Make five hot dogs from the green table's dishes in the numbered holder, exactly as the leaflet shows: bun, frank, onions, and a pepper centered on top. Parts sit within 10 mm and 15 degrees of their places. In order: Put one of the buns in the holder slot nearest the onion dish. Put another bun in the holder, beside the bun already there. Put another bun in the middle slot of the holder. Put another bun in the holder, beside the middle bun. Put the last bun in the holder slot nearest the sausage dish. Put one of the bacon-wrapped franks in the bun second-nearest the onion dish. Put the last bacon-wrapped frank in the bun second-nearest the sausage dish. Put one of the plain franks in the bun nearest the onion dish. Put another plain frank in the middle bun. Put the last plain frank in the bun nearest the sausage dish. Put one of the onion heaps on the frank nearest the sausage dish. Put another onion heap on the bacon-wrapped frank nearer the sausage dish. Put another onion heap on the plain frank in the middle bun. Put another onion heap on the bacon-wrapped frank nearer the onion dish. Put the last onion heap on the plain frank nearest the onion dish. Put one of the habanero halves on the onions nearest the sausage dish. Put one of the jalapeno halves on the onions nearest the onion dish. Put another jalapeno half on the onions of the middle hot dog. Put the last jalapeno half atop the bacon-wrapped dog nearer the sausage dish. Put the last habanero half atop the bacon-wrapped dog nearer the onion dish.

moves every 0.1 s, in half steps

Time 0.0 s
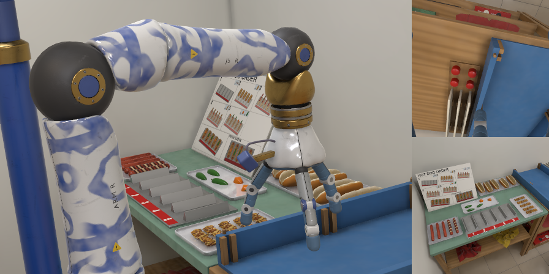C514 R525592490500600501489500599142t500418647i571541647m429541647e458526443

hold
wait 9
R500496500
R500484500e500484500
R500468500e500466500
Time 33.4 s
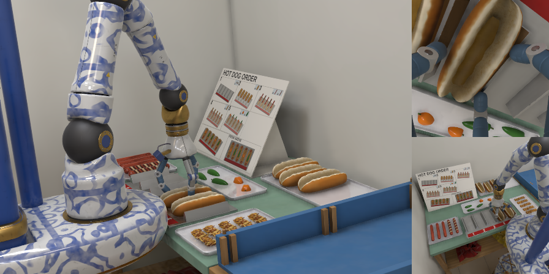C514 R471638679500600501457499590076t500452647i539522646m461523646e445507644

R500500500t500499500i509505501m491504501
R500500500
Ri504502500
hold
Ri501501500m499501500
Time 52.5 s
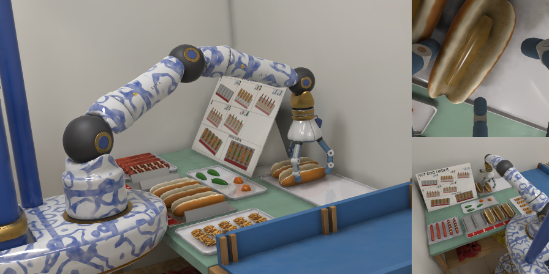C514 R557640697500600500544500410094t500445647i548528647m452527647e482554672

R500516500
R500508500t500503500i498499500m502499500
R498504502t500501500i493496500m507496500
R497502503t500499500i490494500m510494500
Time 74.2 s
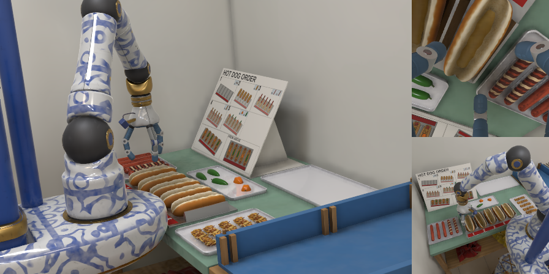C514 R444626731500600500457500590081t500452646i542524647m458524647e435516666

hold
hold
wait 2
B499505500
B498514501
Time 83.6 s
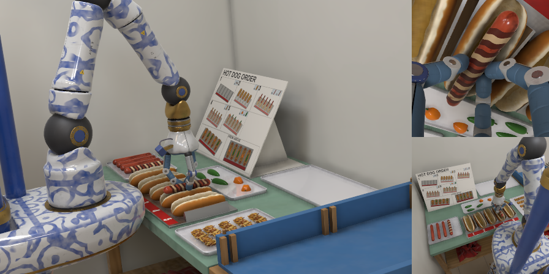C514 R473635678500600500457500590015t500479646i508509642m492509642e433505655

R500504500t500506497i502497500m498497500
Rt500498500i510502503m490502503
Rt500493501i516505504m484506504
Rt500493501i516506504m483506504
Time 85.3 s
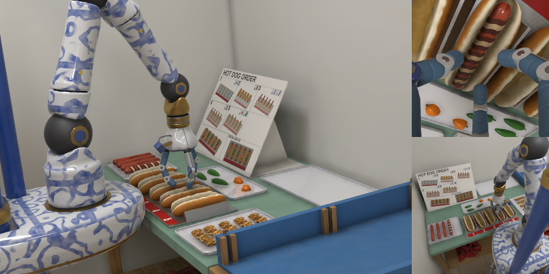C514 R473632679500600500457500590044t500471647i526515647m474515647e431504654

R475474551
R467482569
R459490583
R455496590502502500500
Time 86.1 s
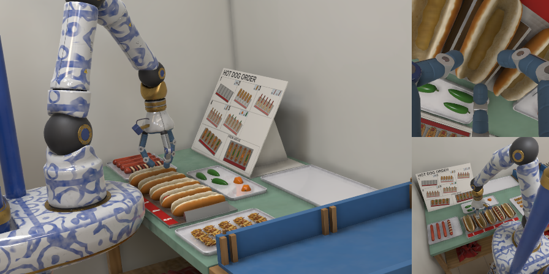C514 R455627713500600500458501591043t500471647i525515647m474515647e426506665

R453498593
R452498595
R453500593
R453500593502502500500
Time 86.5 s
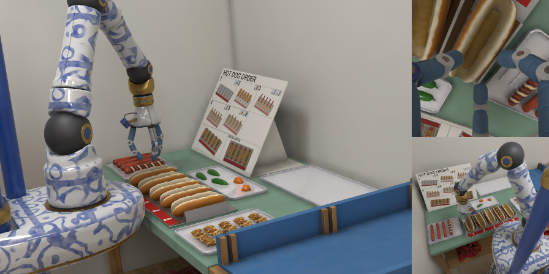C514 R446627731500600499459501591043t500471647i525515647m474515647e425510676

R453498593e481528553
R453498591
R457500582
R465500570504502501500
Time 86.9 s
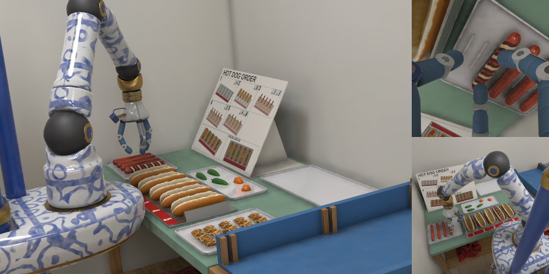C514 R435627752500600498459502591043t500471647i525515647m474515647e422517688

R477498550
R484498530502500500500
R493500514
hold
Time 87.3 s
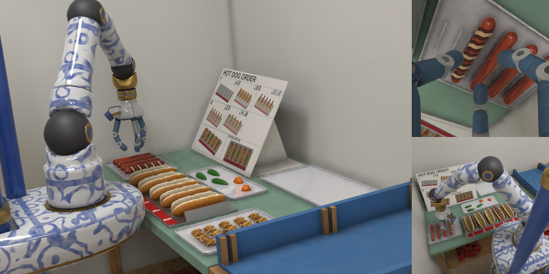C514 R431627760500600500460501592043t500471647i525515647m474515647e421520692

hold
hold
R504508501
R509520504
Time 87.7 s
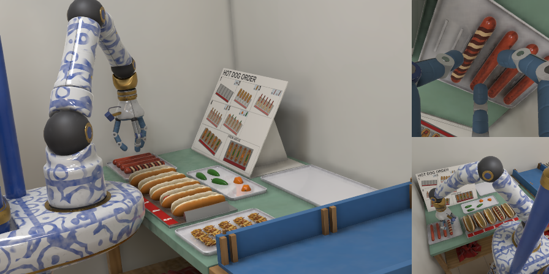C514 R431627760500600500460500592043t500471647i525515647m474515647e421521693

R514536507
R518548508500502500500
R518554506
R516554507
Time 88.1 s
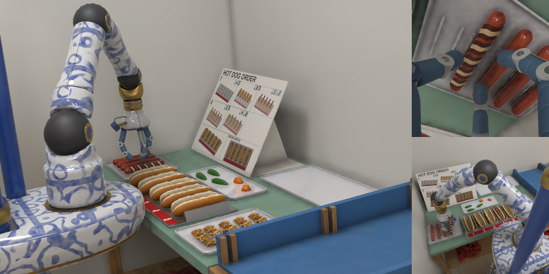C514 R434637762500600499461500592043t500471647i525515647m474515647e423526698

R511546504
R506534501
R502520500
R500510500
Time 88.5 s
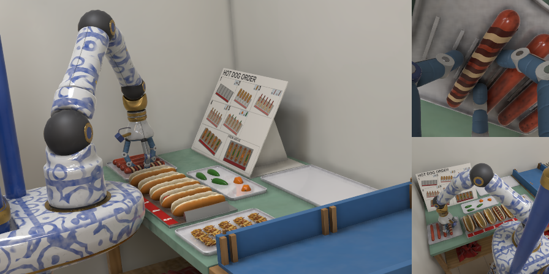C514 R436644762500600500461500592042t500471647i525514646m475514647e425530701

hold
R500508500t500505500i495498500m506498500
Rt500510500i491496500m509495500
Rt500504499i494498499m506497498
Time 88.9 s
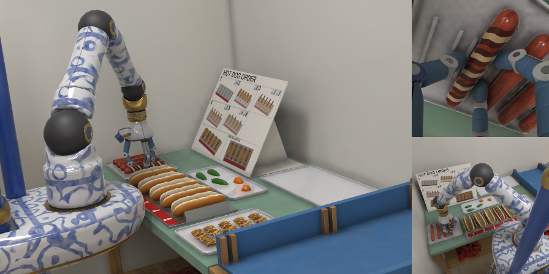C514 R436644763500600501461499592035t500475647i522512646m478512647e425530701

Rt500506498i492496498m508496497
Ri493496497m508495496
Rt500507498i493495497m507495497
Rt500507498i493495497m507494497
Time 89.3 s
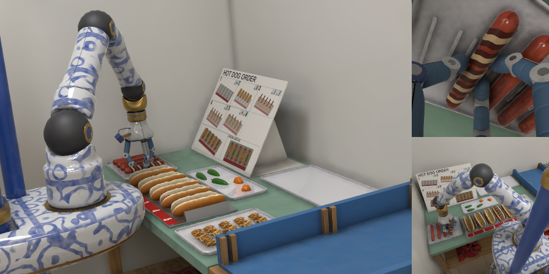C514 R436645763500600500461500592025t500479645i517512645m484512645e425530701

Rt500505498i493494497
Rt500506498i493494496m507493496
Rt500507498i492493496m507493496
Rt500508497i492492495m508492495
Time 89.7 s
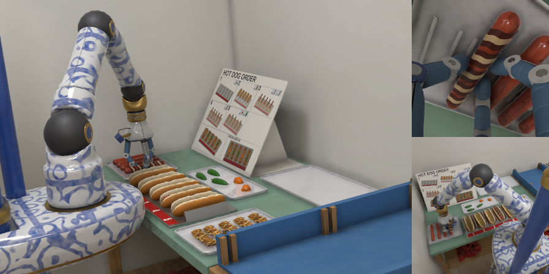C514 R436645763500600500461500592022t500479645i514512644m486512644e425530701

hold
hold
R502500500
R502494500
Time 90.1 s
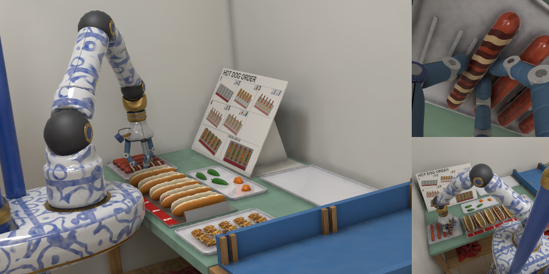C514 R436644763500600500461500592021t500479645i513511644m488512644e425530701

R502478498
R502460498
R501446496t500511496i494493496m505494497
R504442489
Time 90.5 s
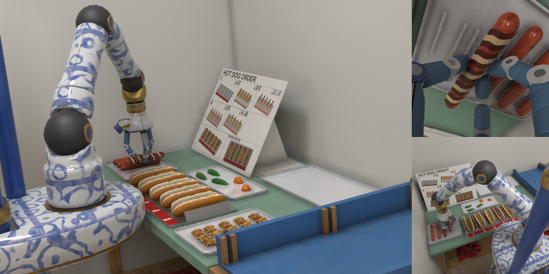C514 R436637762500600500461500592018t500479645i511510643m490509642e424526698

R512450471
R519462450500498500500
R529476428
R535486412498498500500
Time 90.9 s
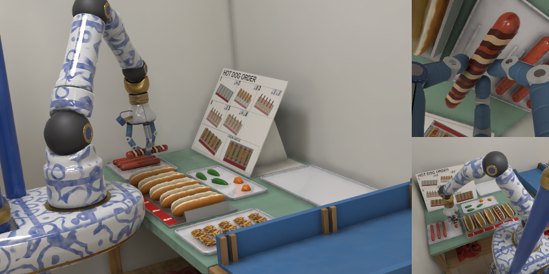C514 R441629750500600501460499592017t500479646i511510643m490509643e425518688

R538492405498498502500
R539496403498496502500e504466444
R541496400
R539496401498498500500
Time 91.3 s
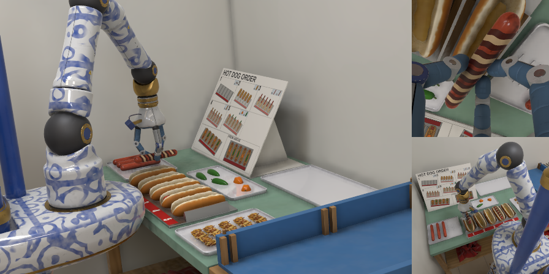C514 R450628729500600501458499591017t500479646i511510643m490509643e427510675

R537496410498498500500
R532496423
R521498446
R513498468
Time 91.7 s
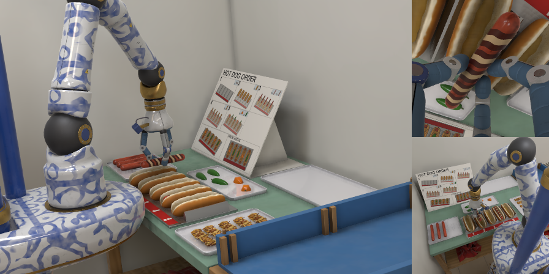C514 R455627715500600501457499590017t500479646i511510643m490509643e427506665

R507498486498498498500
R503500495
hold
R500500500
hold
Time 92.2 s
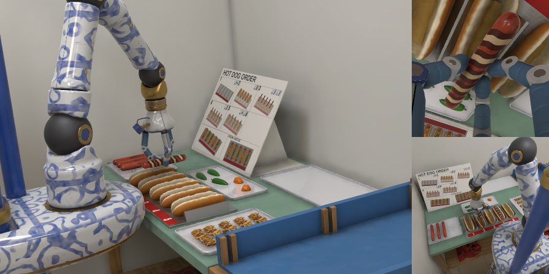C514 R456627713500600500456500590017t500479646i511510643m490509643e427506665

R500504498
R498512498t500511495i494494497
R498520498
R498526500
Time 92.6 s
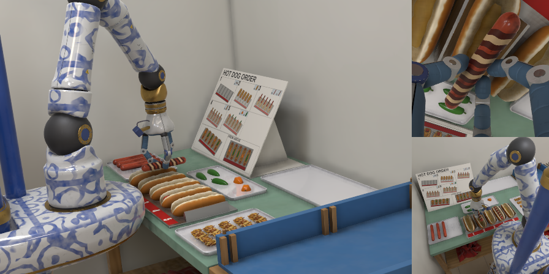C514 R456630713500600500456500590017t500479646i511510643m490509643e428507666

R498526500
R500524498500500502500
R500516498
R500510500t500509496i496495497m504496498
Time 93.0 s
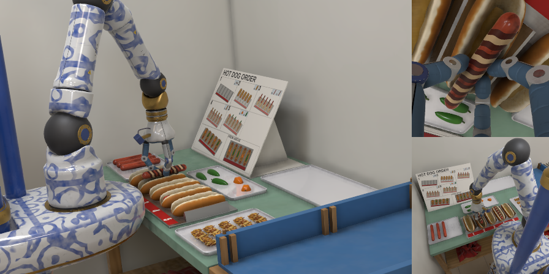C514 R456635713499600500456500590017t500479646i511510643m490509643e430508669

Rt500503499i499498499m501499499
Rt500499500i501500500m499500500
Rt500498500i501500500
Rt500498500i502501500m498500500
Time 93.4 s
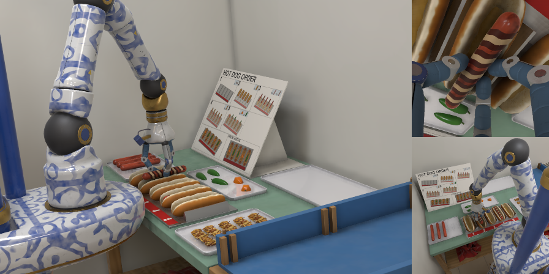C514 R456635713499600500456500590020t500478646i512511644m489511643e430508670

Rt500498500i502501500m498501500
Rt500495500i507503501m493503501
Rt500493500i511504502m489503502
Rt500492501i513504503m490503503
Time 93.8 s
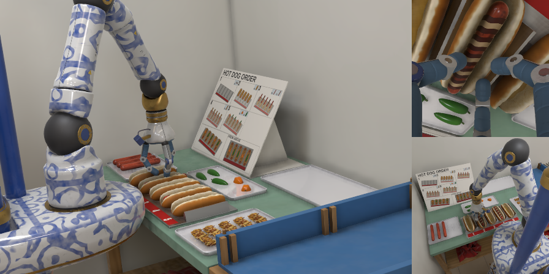C514 R456635713499600500456500590027t500475645i515513644m485512643e430508670

Rt500493501i511502502m493502502
Ri504500502m496501502
Rt500495502m497500501
Rt500497502
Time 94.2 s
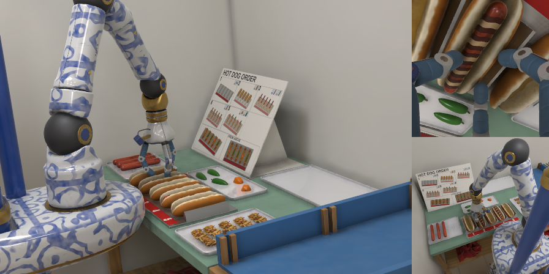C514 R456635713499600500456500590043t500470646i526515647m476514646e430508670

Rt500501500i496498498m503498499
Rt500506498i490495496m509495497
Rt500508498i490494496m510494496
Rt500505499i494497498m505497498
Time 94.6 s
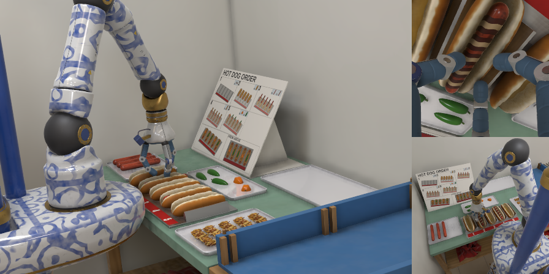C514 R456635713499600500456500590029t500475645i519511644m482511644e430508670

Rt500496502i506503503m493504503
R500498500m491505503
R500490500
R498484502t500497501i505503502m494503502
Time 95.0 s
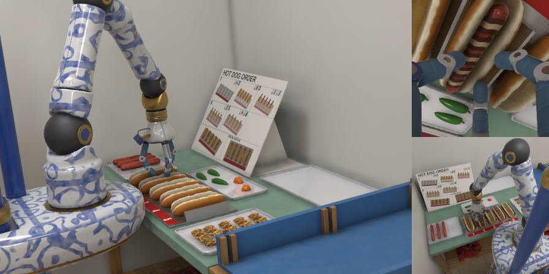C514 R456634713499600500456500590039t500472647i523513647m477514646e430508669

R494474512i502501500m498501501
R487468523
R477472544500502500500
R469480562
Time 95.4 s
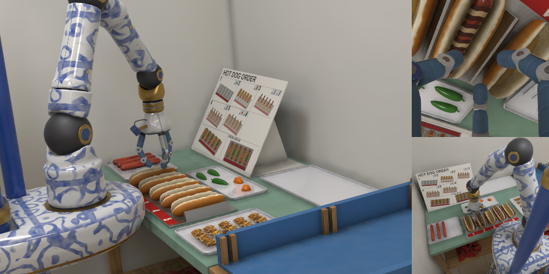C514 R453628718500600500457500590042t500471647i525514647m475515647e427507668

R464490576500502500500
R459496581
R457498584
R456498586502502500500
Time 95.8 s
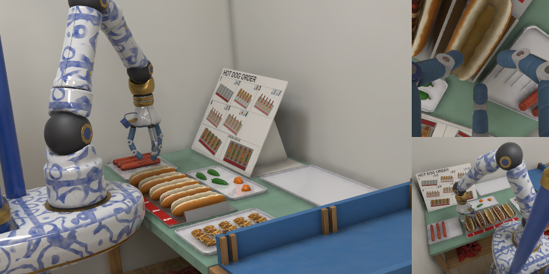C514 R445627733499600499458500591042t500471647i525514647m475515647e426511677

R456498586
R456498586502502500500e481530552
R458498585
R457498584502502500500
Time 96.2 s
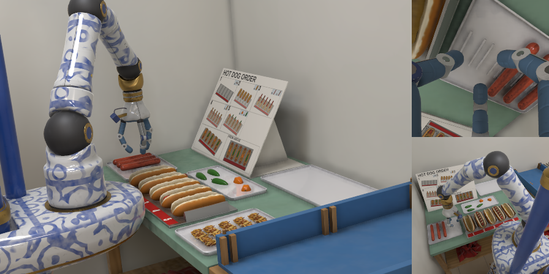C514 R435627754500600499459500591042t500471647i525514647m475515647e422518688

R462498576
R468500565
R475500545
R484500528
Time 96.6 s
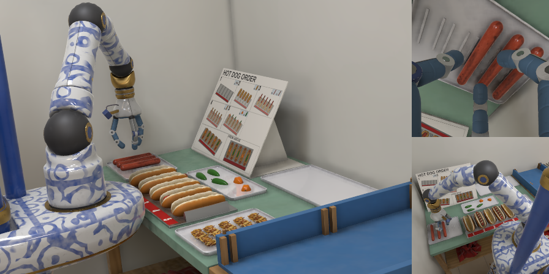C514 R427626768500600500460500592042t500471647i525514647m475515647e420525697

hold
R499498504
hold
hold
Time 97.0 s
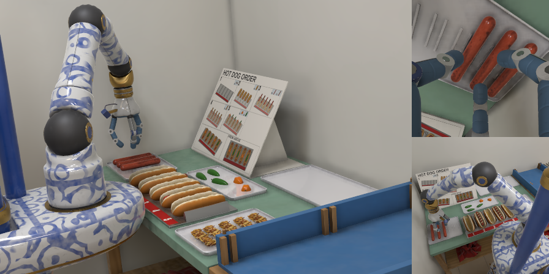C514 R427626770499600500460500592042t500471647i525514647m475515647e420525698

R504510499500502500500
R509520502
R513536505
R518550508500500498500
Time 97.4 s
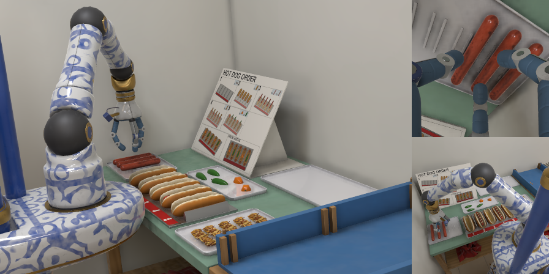C514 R428631770499600500461500592042t500471647i525514647m475515647e421528700

R518556508
R516554507
R511544504502502500500
R504534501
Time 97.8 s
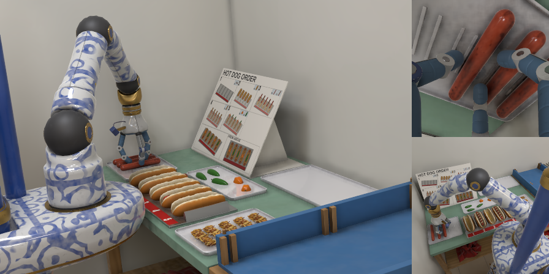C514 R432642772500600500462500592042t500471647i525514647m475515647e423534705

R502520500
R500512500
R500508500
Ri500502501m500501500
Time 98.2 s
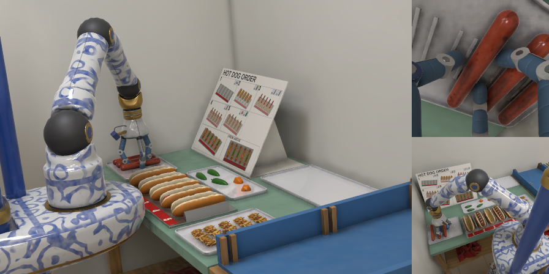C514 R432644772500600501462499592041t500471647i525513646m475514647e423535705

Rt500505500i496499501m505498500
Ri491496501
Rt500505500
Rt500501500i495499500m504497500
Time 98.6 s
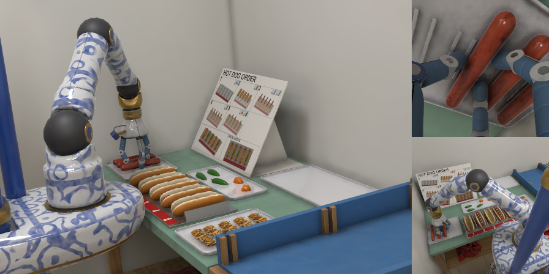C514 R431644772500600501462499592032t500475647i520511647m479512647e423535705

Ri500501500m504497500
Rt500503499i496499499m502499499
Rt500508497i491495496m507496496
Rt500512495i485492493m512492493
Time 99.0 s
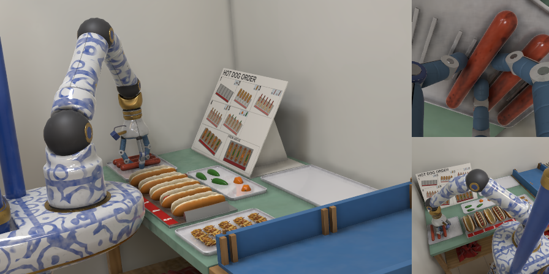C514 R432644772500600500462500592027t500477646i517511646m483512646e423535705

Rt500513495i484491493m513491493
hold
Ri492491495
hold
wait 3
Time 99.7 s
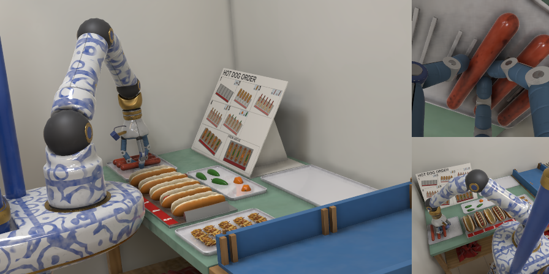C514 R432644772500600500462500592019t500479645i510511644m489512644e423535706

hold
R502500498
R502494498
R502478498
R502460498t500511496i493490496
